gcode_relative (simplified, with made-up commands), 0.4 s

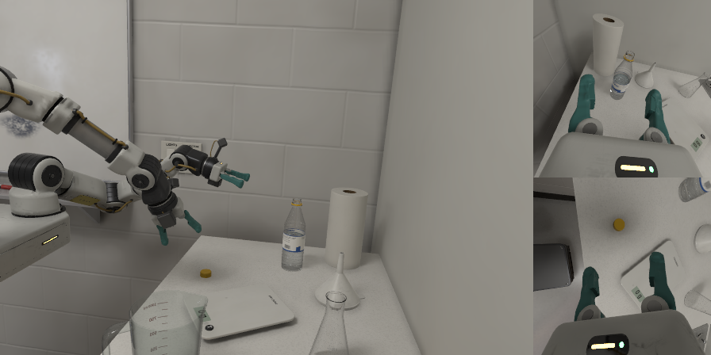R 489 118 1062, 29 42 -86, 89 20 40, 72. L 597 345 1160, 96 -3 -26, -3 -100 -2, 72. Camera 788 -735 1402, -11 97 -21, 99 12 6

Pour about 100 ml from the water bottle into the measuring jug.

T1 G91 G1 X12.7 Y43.5 Z-14.1 A-11.7 B-1.9 C11.6 S72.0
T2 G91 G1 X5.8 Y4.1 Z-0.4 A-0.9 B-0.8 C1.2 S72.0
